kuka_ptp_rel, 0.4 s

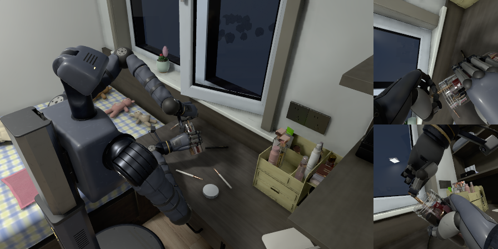R joints 20 13 -64 110 107 94 -63, 516 -71 128, 94 -1 -34, 22 -73 64, 35, tips 15 22 125, 20 81 127, 4 63 125, -12 74 121, -28 82 109. L joints 116 2 -115 106 59 -83 73, 528 -14 193, 30 51 -81, -90 42 -7, 0, tips 18 -37 106, 19 -53 108, 7 -45 63, -10 -43 56, -22 -42 51. Torso joints 605. Base. Camera -226 -704 880, 60 55 -57, 68 -74 0

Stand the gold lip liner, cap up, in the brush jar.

R: GRIP(20.3)
R: SET_ring({ring_x 0.0, ring_y 4.5, ring_z 1.2})
L: PTP_REL {A1 -0.97, A2 -1.39, A3 -0.16, A4 -0.92, A5 -0.42, A6 -0.29, A7 0.71}
